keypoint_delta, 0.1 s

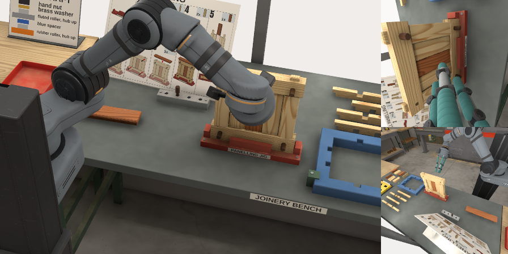R 185 891 1127, 20 70 68, 46 55 -70, 30. Base. Camera 1914, 2 64 77, 100 -3 0

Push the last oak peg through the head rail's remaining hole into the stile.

R461473524506496502491504500 B500500500
